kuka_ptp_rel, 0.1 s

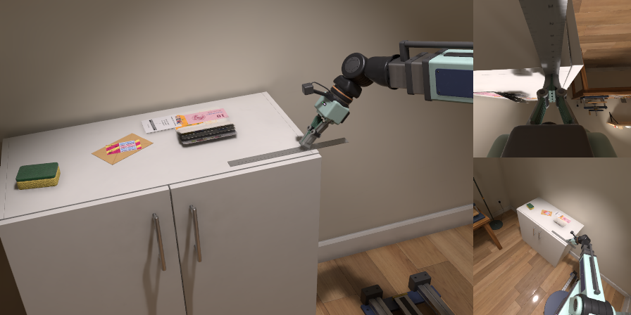R joints 63 78 28 32 38 -64 105, 424 -452 20, 62 0 -78, 1 100 0, 0. Torso joints 617. Base. Camera 944 721 770, -23 -82 -53, -95 30 -5

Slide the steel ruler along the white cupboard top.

PTP_REL {A1 0.02, A2 0.03, A3 -0.1, A4 -0.1, A5 -0.01, A6 -0.05, A7 0.01}
